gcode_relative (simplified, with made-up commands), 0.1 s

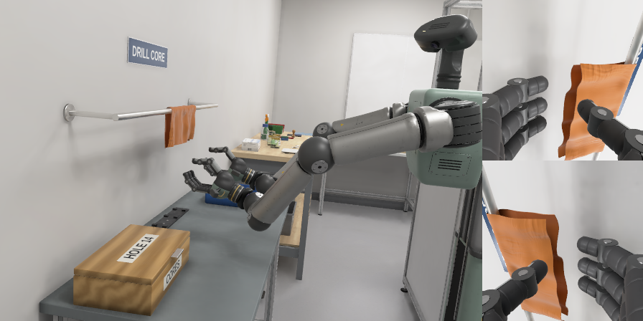R 813 -113 268, 92 12 38, 38 4 -92, 30, tips 0 -24 145, 23 23 147, 0 23 147, -23 23 147. L 801 102 260, 92 -5 38, -38 2 93, 30, tips 0 24 145, 23 -23 147, 0 -23 146, -23 -23 146. Base. Camera 360 1383 534, 21 -96 -17, -97 -23 7

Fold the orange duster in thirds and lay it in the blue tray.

T1 G91 G1 X0.5 Y0.1 Z-0.1 A0.1 B-0.5 C0.1 S30.1
T2 G91 G1 X0.0 Y0.0 Z0.0 A-0.1 B-0.6 C0.0 S30.1
